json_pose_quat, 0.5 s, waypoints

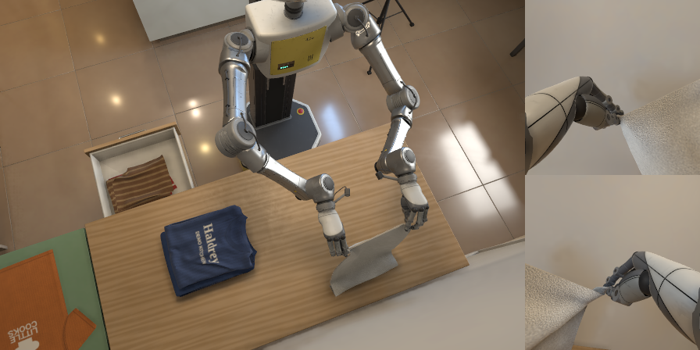R 883 -130 1139, 71 0 -70, 68 -21 70, 0, tips 19 55 131, 28 61 137, 6 48 131, -11 51 132. L 883 130 1142, 70 -18 -70, -71 0 -71, 0, tips 18 -46 135, 30 -54 136, 6 -54 135, -11 -51 132. Base. Camera 967 -447 2459, -31 11 -94, 34 94 0
{"right": {"position": [0.883, -0.130, 1.139], "rotation": [0.243, 0.718, 0.578, 0.301], "gripper": 0.000, "thumb": [0.019, 0.055, 0.131], "index": [0.028, 0.061, 0.137], "middle": [0.006, 0.048, 0.131], "ring": [-0.011, 0.051, 0.132]}, "left": {"position": [0.883, 0.130, 1.142], "rotation": [0.212, -0.627, 0.675, -0.327], "gripper": 0.000, "thumb": [0.018, -0.046, 0.135], "index": [0.030, -0.054, 0.136], "middle": [0.006, -0.054, 0.135], "ring": [-0.011, -0.051, 0.132]}, "base": [0.000, 0.000, 0.000]}

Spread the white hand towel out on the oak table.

{"right": {"position": [0.824, -0.130, 1.085], "rotation": [0.242, 0.719, 0.579, 0.299], "thumb": [0.020, 0.070, 0.124], "index": [0.022, 0.043, 0.129], "ring": [-0.011, 0.052, 0.132]}, "left": {"position": [0.824, 0.131, 1.090], "rotation": [0.211, -0.626, 0.676, -0.326], "thumb": [0.021, -0.074, 0.122], "index": [0.022, -0.039, 0.130], "middle": [0.006, -0.047, 0.131], "ring": [-0.011, -0.052, 0.131]}, "base": [0.000, 0.000, 0.001]}
